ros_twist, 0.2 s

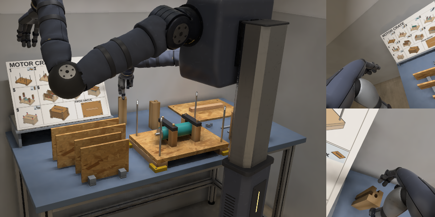R 685 -92 157, 0 0 -100, 84 -54 0, 62, tips 15 8 125, 24 86 126, 6 85 126, -10 40 66, -22 39 59. L 427 446 495, 0 0 -100, -100 0 0, 96, tips 15 12 123, 21 -106 124, 4 -106 125, -13 -107 122, -28 -104 102. Base. Camera -689 988 737, 66 -66 -35, -69 -72 4

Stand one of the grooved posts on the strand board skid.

right_twist: {linear: {x: -0.001, y: -0.002, z: -0.084}, angular: {x: 0.00, y: 0.02, z: -0.02}}
right_gripper: {position: 0.062}
right_thumb: {thumb_x: 0.000, thumb_y: 0.000, thumb_z: 0.000}
right_index: {index_x: 0.000, index_y: 0.000, index_z: 0.000}
right_middle: {middle_x: 0.000, middle_y: 0.000, middle_z: 0.000}
right_ring: {ring_x: 0.000, ring_y: 0.000, ring_z: 0.000}
right_little: {little_x: 0.000, little_y: 0.000, little_z: 0.000}
left_twist: {linear: {x: 0.000, y: 0.000, z: 0.000}, angular: {x: 0.00, y: 0.00, z: 0.00}}
left_gripper: {position: 0.096}
left_thumb: {thumb_x: 0.000, thumb_y: 0.000, thumb_z: 0.000}
left_index: {index_x: 0.000, index_y: 0.000, index_z: 0.000}
left_middle: {middle_x: 0.000, middle_y: 0.000, middle_z: 0.000}
left_ring: {ring_x: 0.000, ring_y: 0.000, ring_z: 0.000}
left_little: {little_x: 0.000, little_y: 0.000, little_z: 0.000}
cmd_vel: {linear: {x: 0.000, y: 0.000}, angular: {z: 0.00}}
